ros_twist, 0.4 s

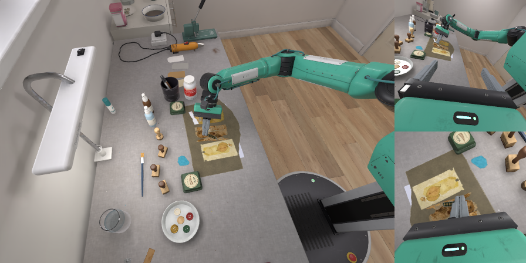R 603 -389 47, 21 55 -81, 96 -27 7, 0. L 528 88 205, -22 -96 -18, -96 18 21, 110. Camera 681 -1 706, -6 -52 -85, -99 16 -3

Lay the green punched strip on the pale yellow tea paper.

right_twist: {linear: {x: 0.000, y: 0.000, z: 0.029}, angular: {x: 0.00, y: 0.00, z: 0.00}}
right_gripper: {position: 0.000}
left_twist: {linear: {x: 0.000, y: 0.000, z: 0.000}, angular: {x: 0.00, y: 0.00, z: 0.00}}
left_gripper: {position: 0.110}
